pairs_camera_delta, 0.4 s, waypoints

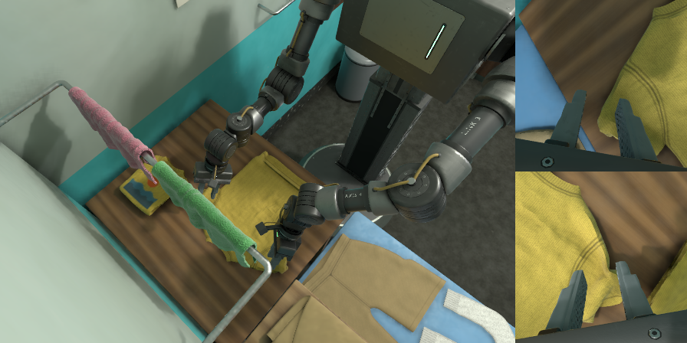R -165 74 1122, -29 72 63, -93 -6 -36, 32. L 42 261 1027, -33 75 57, 0 -60 80, 32. Base. Camera 1882, -2 -46 -89

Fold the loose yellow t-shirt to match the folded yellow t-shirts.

R: position x=+147 y=-17 z=-13 rotation rx=-3.4 ry=+20.2 rz=+11.2 | L: position x=+41 y=-18 z=-15 rotation rx=+11.3 ry=-16.2 rz=-16.8 | base forward=+0 left=+0 turn_left=+0.0
